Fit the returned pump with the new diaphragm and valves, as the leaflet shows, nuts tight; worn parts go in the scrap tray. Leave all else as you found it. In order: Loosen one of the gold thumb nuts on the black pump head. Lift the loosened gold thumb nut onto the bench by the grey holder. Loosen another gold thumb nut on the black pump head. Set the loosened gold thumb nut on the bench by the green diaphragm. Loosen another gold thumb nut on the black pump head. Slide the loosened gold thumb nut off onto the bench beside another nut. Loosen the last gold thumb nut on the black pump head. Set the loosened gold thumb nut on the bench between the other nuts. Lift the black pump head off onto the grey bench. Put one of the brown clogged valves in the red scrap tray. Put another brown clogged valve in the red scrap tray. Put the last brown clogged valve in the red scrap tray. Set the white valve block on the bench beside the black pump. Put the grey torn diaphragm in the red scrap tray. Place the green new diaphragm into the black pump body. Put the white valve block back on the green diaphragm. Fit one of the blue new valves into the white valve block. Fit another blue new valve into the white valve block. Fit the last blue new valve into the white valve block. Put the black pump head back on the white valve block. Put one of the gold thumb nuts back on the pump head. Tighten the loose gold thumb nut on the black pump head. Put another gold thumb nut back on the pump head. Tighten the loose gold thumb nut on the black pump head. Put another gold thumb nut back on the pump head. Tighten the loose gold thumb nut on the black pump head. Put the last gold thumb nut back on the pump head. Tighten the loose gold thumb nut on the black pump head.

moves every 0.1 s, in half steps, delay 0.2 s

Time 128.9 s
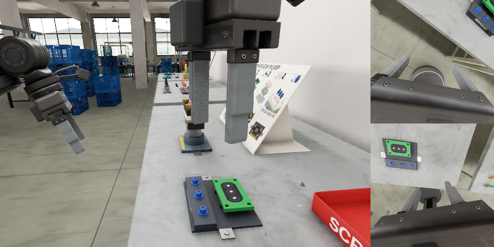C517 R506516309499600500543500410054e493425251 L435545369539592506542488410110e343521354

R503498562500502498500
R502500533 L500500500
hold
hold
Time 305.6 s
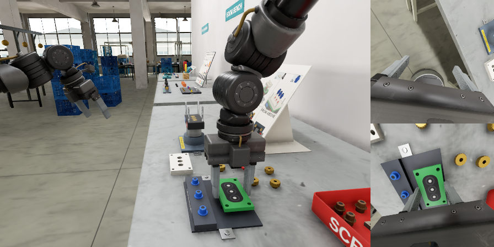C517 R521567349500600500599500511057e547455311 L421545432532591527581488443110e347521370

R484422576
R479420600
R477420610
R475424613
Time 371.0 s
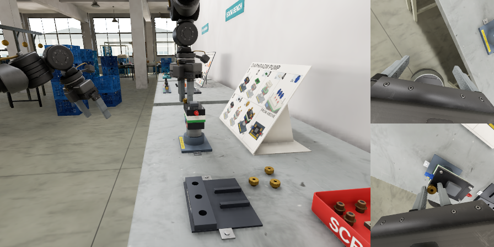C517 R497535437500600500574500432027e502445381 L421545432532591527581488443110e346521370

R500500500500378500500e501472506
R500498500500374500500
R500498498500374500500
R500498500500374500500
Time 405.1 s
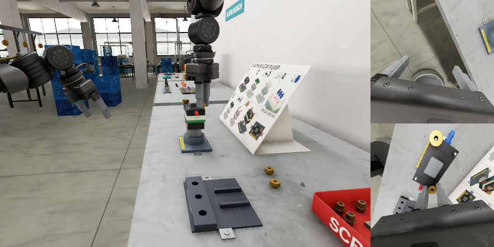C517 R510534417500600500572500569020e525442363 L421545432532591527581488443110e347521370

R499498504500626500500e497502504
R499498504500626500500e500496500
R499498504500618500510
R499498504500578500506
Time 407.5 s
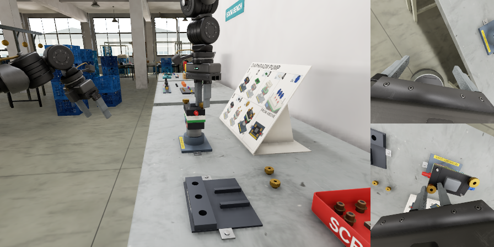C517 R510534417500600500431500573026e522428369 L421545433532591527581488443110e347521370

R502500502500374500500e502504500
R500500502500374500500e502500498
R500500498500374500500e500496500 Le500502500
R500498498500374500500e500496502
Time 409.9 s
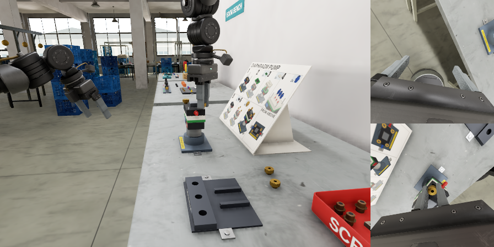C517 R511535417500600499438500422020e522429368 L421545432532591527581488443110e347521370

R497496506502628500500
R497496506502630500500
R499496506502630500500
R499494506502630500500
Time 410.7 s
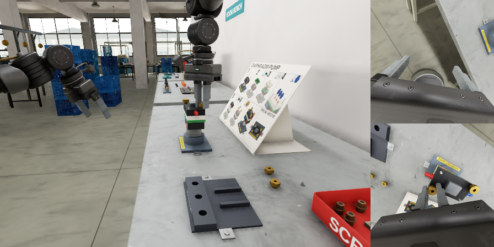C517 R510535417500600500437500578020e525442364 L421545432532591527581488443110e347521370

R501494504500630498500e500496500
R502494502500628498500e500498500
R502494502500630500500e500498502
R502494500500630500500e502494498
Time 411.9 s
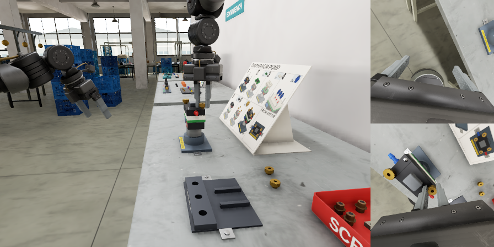C517 R511535417500600500590500456020e525443363 L421545433532591527581488443110e346521370

hold
R498502500500492500500
R498502500500450500500
R500502500500404500500
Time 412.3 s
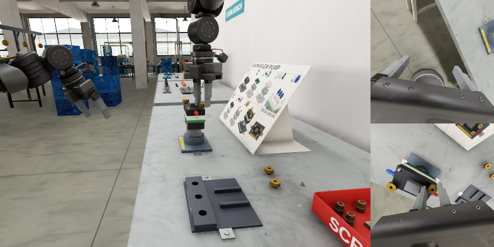C517 R510534417500600500577500436026e525444363 L421545432532591527581488443110e346521370

R500500500500378500500e498472512
R500498500500372500500
R500498500500372500500
R500500498500372500500
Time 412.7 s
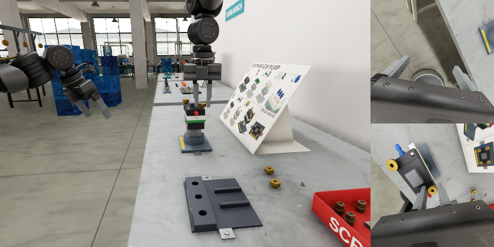C517 R510534417500600500600500497026e525441364 L421545432532591527581488443110e346521370

R500500500500374500500e493468513
R500500500500374500500
R498498500500374500500
R498498498500374500500
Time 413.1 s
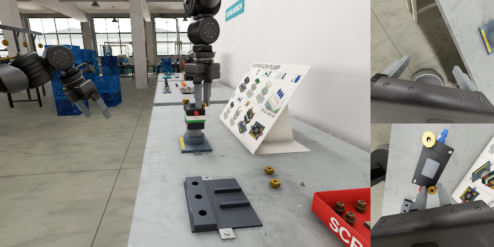C517 R510534417500600500564500576026e524435366 L421545432532591527581488443110e346521370

R500498500500372498500e487466514
R500500500500372500500e490480508
R500500500500372500500
R493500497500374502500e500496502
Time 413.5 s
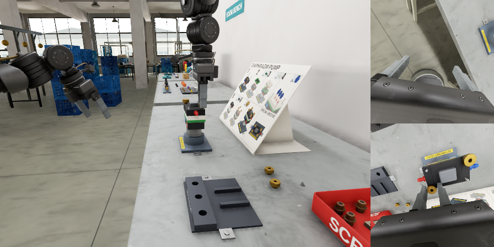C517 R511534417501600500480500598027e522429368 L421545432532591527581488443110e346521370

R498496500502372500500e504500501
R498500498500372500500e502504498
R502500500500372500500e500500502
R502502500500372500500e500500502
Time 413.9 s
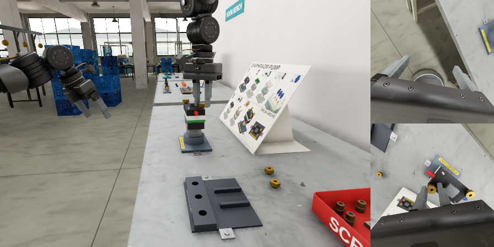C517 R510534417500600500411500546026e522428369 L421545432532591528581488443110e347521370

R500500502500372500500e502504500
R498500500500374500500e502504498 Le500502500
R500498500500372500500e500500500
R502496500502374500500e502494500
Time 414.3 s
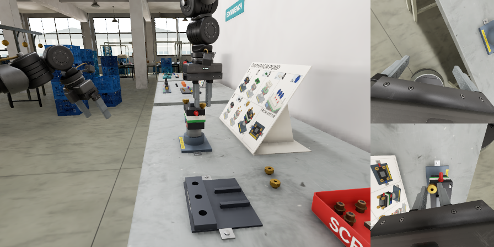C517 R510535417500600500409500459026e521428369 L421545432532591528581488443110e347521370

R498504498500372500500e500502500 Le500502500
R500500500500374500500
R500500500500372500500
R500496502500382500474
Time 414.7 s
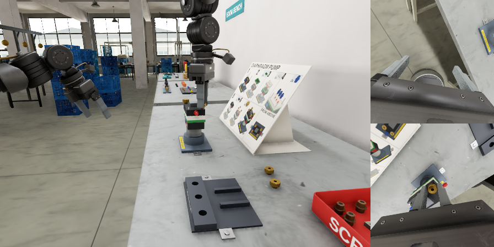C517 R510535417500600500475500403026e522428369 L421545432532591527581488443110e346520370

R498500500500424500500
R493500497500468502500
R498498500500494500500
hold
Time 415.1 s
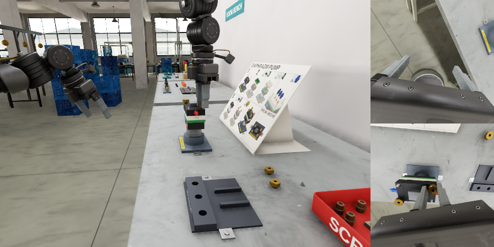C517 R510535417500600500541500409021e519423371 L421545432532591527581488443110e347521370

hold
hold
hold
R498498502500550500500
R498498502500600500500
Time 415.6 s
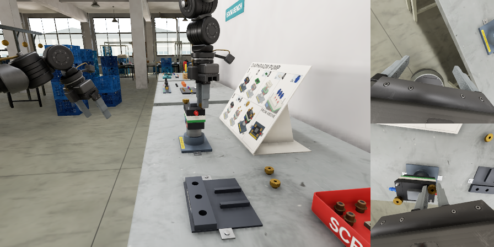C517 R510535417500600500542500409020e519423371 L421545432532591527581488443110e347521370

R498498502500626500500
R498498502500630500500
R498498502502632500500
R497498504502632500500
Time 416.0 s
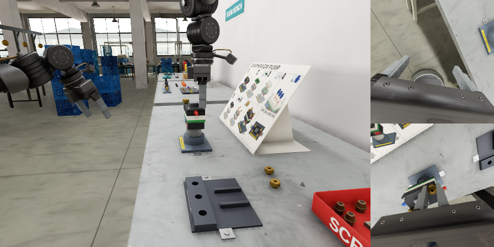C517 R510535417500600500479500402020e521427369 L421545432532591527581488443110e347521370

R497498504502630500500
R497498504502630500500
R497498504502632500500
R499498504502630500500
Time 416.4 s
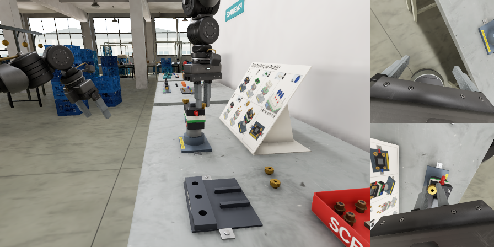C517 R510535417500600499410500456020e523434367 L421545432532591527581488443110e347521370

R499498504502630500500
R499498504502630500500
R499498504500630500500e499520496
R499498504500632500500e501504496
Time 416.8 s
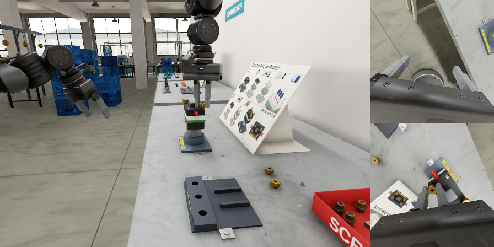C517 R510535417500600500410500543020e525440364 L421545432532591527581488443110e347521370

R500498502500630500500e500498502
R500498502500630498500e500500500
R500498502500630498500e500498500
R500498502500630500500e500500500
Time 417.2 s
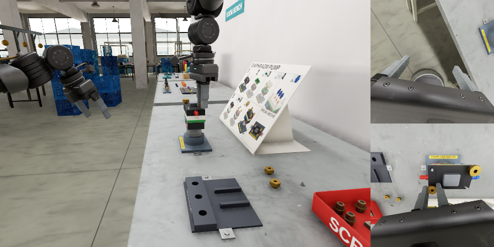C517 R510535417500600500478500597020e525442364 L421545432532591527581488443110e346521370

R500498502500630500500e500498498
R500498502500630500500e500498498
R500498502500628500500e500500500
R500498502500626500500e500498500
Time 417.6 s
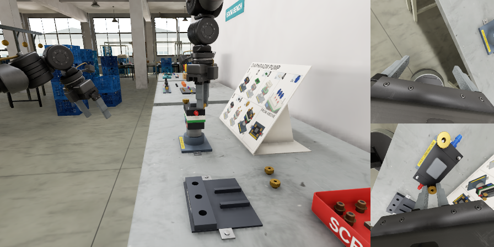C517 R510535417500600500563500578020e525442364 L421545432532591527581488443110e346521370

R500498502500626500500e500500500
R500498502500628500500e500502498
R500498502500628500500
R500498502500620500510
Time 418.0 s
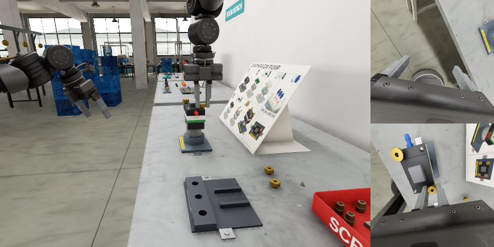C517 R510535417500600500600500499020e525442364 L421545432532591527581488443110e347521370

R500498502500578500506
R498498502500532500500
hold
R500500500500492500500
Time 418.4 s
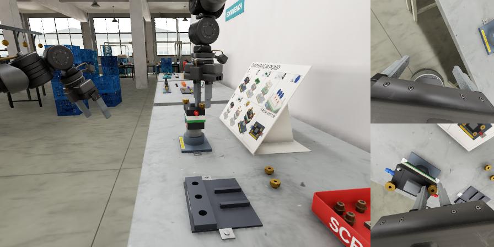C517 R510535417500600500577500437026e525446363 L421545432532591527581488443110e347521370

R500500500500452500500e501472506
R500500500500408500500e500456510
R500498500500384500500
R498500500500380500500
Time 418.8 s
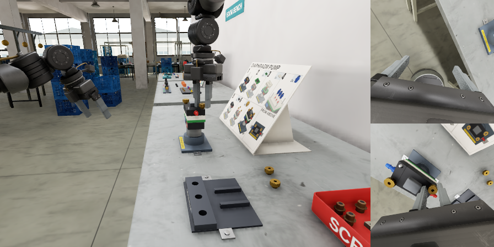C517 R510535417500600500589500454026e525444363 L421545432532591527581488443110e346521370

R500500500500380500500
R500500498500380500500
R500498500500380500500
R500500500500380500500
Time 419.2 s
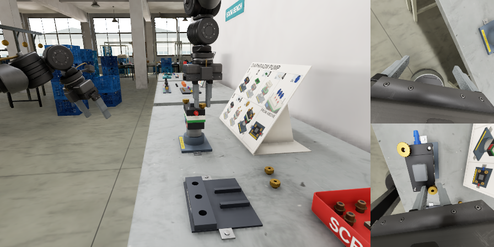C517 R510535417500600500593500536026e524438365 L421545432532591527581488443110e346521370

R500498500500380500500e492468511
R500500500500378500500
R500498500500378500500
R500500498500380500500
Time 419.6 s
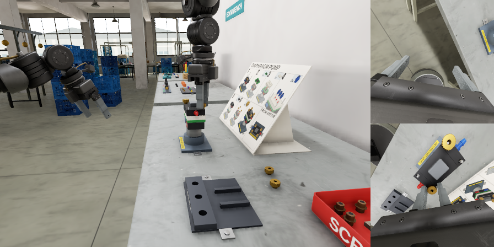C517 R510535417500600500535500594026e523433367 L421545432532591527581488443110e346521370

R500498500500380500500e500488502
R496500499500380502500e502500498 Le502506502
R496498497500380500500e502502498
R500496500502380500500e502496502
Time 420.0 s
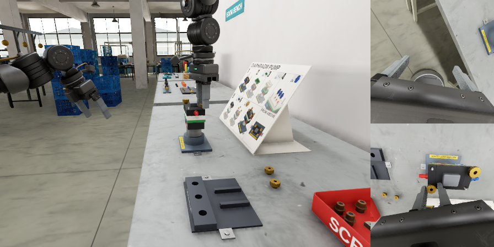C517 R510535417500600500453500588026e521428369 L421546432532591527581488443110e347521370

R498504500500380500500e498504500
R500500502500378500500e500502502
R500500500500378500500e500498500
R500498500500388500474e502502498
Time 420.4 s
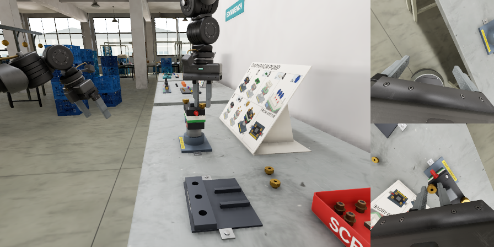C517 R510535417500600500402500522026e521428369 L421545432532591527581488443110e346521370

R500500500500426500500
hold
hold
R500500498500508500500
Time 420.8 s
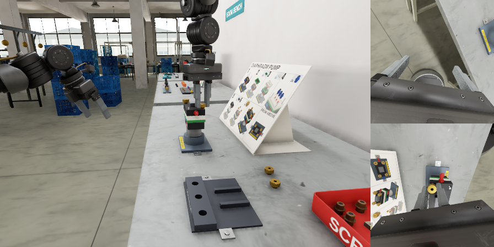C517 R510535417500600500409500459021e522429369 L421545432532591527581488443110e346521370

R500500500500548500500
R500500500500594500500
R500500500500618500500
R500500498500622500500
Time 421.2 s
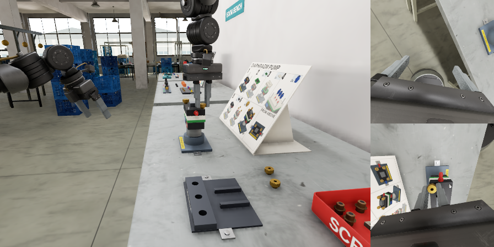C517 R510535417500600500402500479020e522429368 L421545432532591527581488443110e346521370

R498500500500622500500
R498500500500624500500
R498500500500624500500
R496500499500624500500
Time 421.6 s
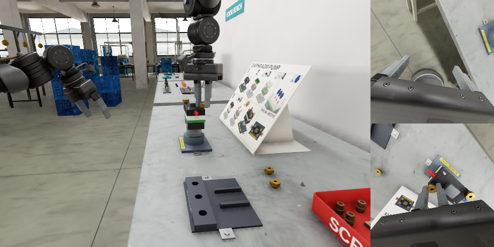C517 R511535417500600500420500561020e524436366 L421545432532591527581488443110e346521370

R496500499500622500500e501524494
R496500501500624500500e498516498
R496500501500624500500e498506500
R496500501500622500500e500498498
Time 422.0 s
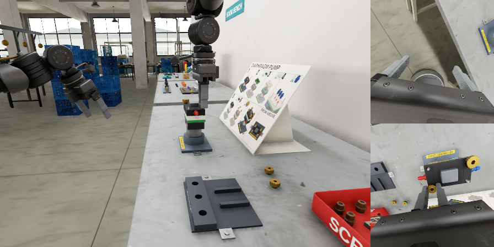C517 R511535417500600500495500600020e525441364 L421545432532591527581488443110e346521370

R495500503500622500500
R495500503500624500500e500498498
R497500504502624500500
R497500506502626500500e500498500
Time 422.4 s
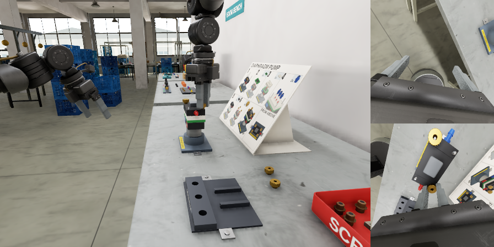C517 R511535417500600499573500569020e525443363 L421545432532591527581488443110e346521370

R500500502500626500500e500496498
R500500500500620500500e500494500
R498500498500600500500
R498498500500574500500
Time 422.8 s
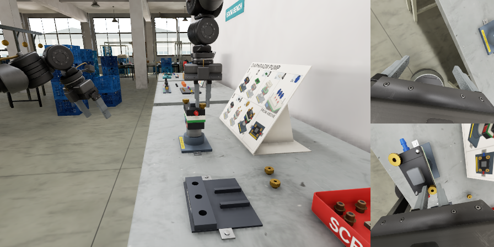C517 R510535417500600500599500489021e525442364 L421545432532591527581488443110e346521370

R498498500500540502500
hold
R498500500500506500500
hold
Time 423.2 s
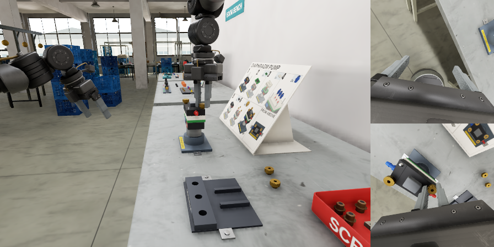C517 R510535417500600500586500449020e525444363 L421545432532591527581488443110e346521370

hold
hold
R498500500500502500510
R498500500500502500508
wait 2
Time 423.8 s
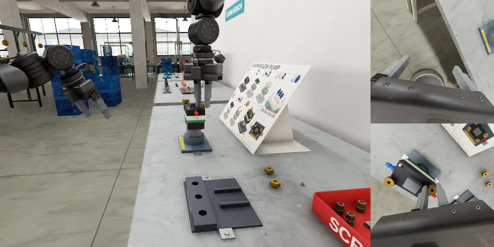C517 R510535417500600500585500448020e525444363 L421545432532591527581488443110e346521370

hold
hold
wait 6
R503474496500494500500e508468500
R508452489500486500500e518448493
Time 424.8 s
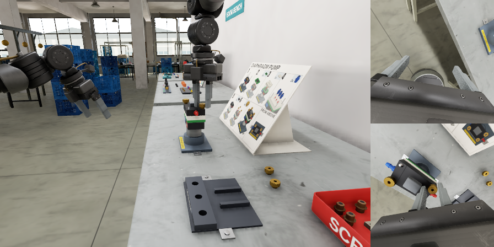C517 R510535417500600500585500447028e525444363 L421545432532591527581488443110e346521370

R528460473500460500500e529454477
R544492451500430500500e538476460
R563528435500402500500e545492443
R576554423500384500500e546506437
